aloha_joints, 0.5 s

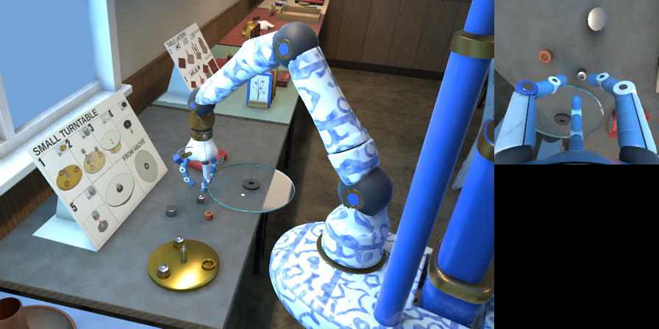R joints 11 33 3 101 -2 46 33, 525 -69 78, -1 0 -100, 77 -64 -1, 36, tips 0 -26 146, 23 13 147, -23 13 146. Torso joints 508. Base. Camera -69 815 770, 39 -77 -51, -87 -48 6
[0.193, 0.584, 0.059, 1.760, -0.041, 0.811, 0.574, 0.26, 0.000, -0.026, 0.146, 0.023, 0.013, 0.147, -0.023, 0.013, 0.146, 0.508, 0.000, 0.000, 0.000]

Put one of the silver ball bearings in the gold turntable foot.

[0.202, 0.633, 0.051, 1.713, -0.039, 0.805, 0.571, 0.26, 0.000, -0.026, 0.146, 0.023, 0.013, 0.147, -0.023, 0.013, 0.146, 0.508, 0.000, 0.000, 0.000]
